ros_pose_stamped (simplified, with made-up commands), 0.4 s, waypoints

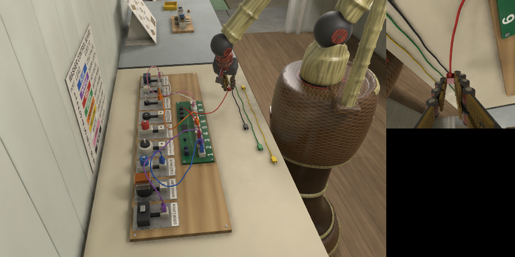R 388 -49 88, -11 -48 -87, 98 -19 -2, 16. Base. Camera 349 1179 807, 13 -78 -62, -99 -15 -1
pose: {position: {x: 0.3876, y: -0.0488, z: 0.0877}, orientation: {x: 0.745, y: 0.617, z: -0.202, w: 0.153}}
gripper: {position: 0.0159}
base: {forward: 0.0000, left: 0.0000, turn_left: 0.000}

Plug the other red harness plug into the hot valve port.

pose: {position: {x: 0.4306, y: 0.0005, z: 0.1967}, orientation: {x: 0.789, y: 0.607, z: -0.090, w: -0.012}}
gripper: {position: 0.0000}
base: {forward: -0.0001, left: 0.0001, turn_left: 0.000}
